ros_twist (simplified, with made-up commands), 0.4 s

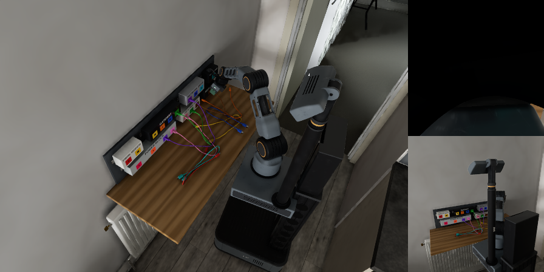R 512 -383 983, 43 -7 -90, -15 -99 0, 12. Base. Camera 36 859 2099, 26 -60 -76, -92 -40 0

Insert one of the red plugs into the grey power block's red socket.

twist: {linear: {x: -0.011, y: 0.002, z: 0.009}, angular: {x: 0.00, y: 0.00, z: 0.00}}
gripper: {position: 0.029}
cmd_vel: {linear: {x: -0.001, y: 0.000}, angular: {z: -0.004}}
